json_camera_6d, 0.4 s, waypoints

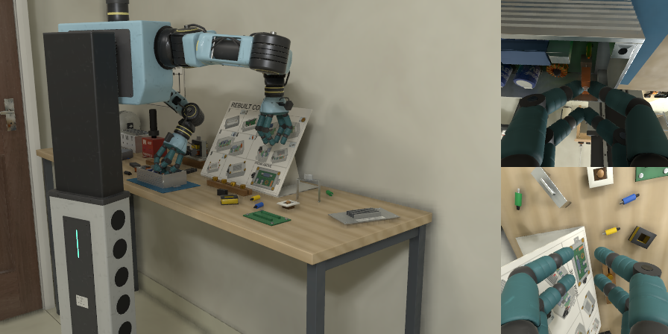R 73 -84 1714, 1 98 21, -86 12 -50, 22, tips 19 -19 131, 19 19 131, -19 19 131, -19 -19 131. L -299 12 1875, -46 87 -18, 65 20 -73, 2, tips 18 10 129, 19 -8 130, -19 -5 130, -19 4 130. Base. Camera 461, -1 -98 -21
{"right": {"position": [0.073, -0.084, 1.714], "rotation": [0.511, 0.178, -0.841, -0.859, 0.116, -0.498], "gripper": 0.022, "thumb": [0.019, -0.019, 0.131], "index": [0.019, 0.019, 0.131], "middle": [-0.019, 0.019, 0.131], "ring": [-0.019, -0.019, 0.131]}, "left": {"position": [-0.299, 0.012, 1.875], "rotation": [0.600, 0.453, 0.660, 0.653, 0.200, -0.730], "gripper": 0.002, "thumb": [0.018, 0.010, 0.129], "index": [0.019, -0.008, 0.130], "middle": [-0.019, -0.005, 0.130], "ring": [-0.019, 0.004, 0.130]}, "base": [0.000, 0.000, 0.000]}

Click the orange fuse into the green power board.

{"right": {"position": [0.073, -0.084, 1.714], "rotation": [0.513, 0.177, -0.840, -0.858, 0.111, -0.501], "gripper": 0.021, "thumb": [0.019, -0.019, 0.131], "index": [0.019, 0.019, 0.131], "middle": [-0.019, 0.020, 0.131], "ring": [-0.019, -0.020, 0.131]}, "left": {"position": [-0.300, 0.022, 1.878], "rotation": [0.599, 0.452, 0.661, 0.656, 0.196, -0.729], "gripper": 0.000, "thumb": [0.019, -0.017, 0.112], "index": [0.019, 0.031, 0.097], "middle": [-0.019, 0.033, 0.097], "ring": [-0.019, -0.035, 0.095]}, "base": [0.000, 0.000, 0.000]}
